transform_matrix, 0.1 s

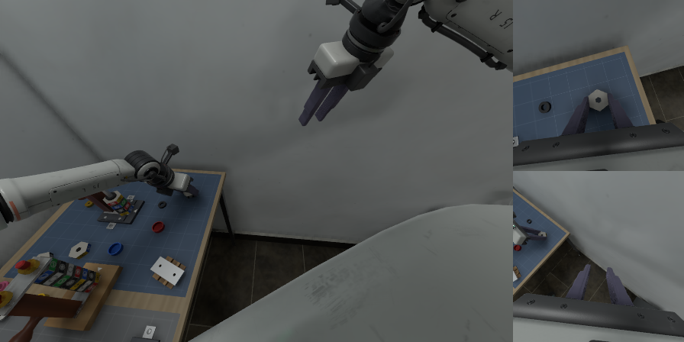R 428 -320 1135, 37 0 -93, 0 -100 0, 39. L 598 39 817, 30 -22 -93, -60 -80 0, 43. Base. Head -25 48. Camera 141 -33 1359, 61 -28 -74, -42 -91 0
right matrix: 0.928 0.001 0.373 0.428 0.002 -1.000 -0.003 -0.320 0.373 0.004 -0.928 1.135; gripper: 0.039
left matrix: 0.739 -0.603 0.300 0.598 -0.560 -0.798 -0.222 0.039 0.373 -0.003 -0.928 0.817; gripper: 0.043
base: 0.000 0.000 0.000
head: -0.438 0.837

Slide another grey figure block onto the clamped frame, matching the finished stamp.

left matrix: 0.747 -0.592 0.302 0.598 -0.551 -0.806 -0.218 0.039 0.373 -0.003 -0.928 0.828; gripper: 0.033
head: -0.437 0.837
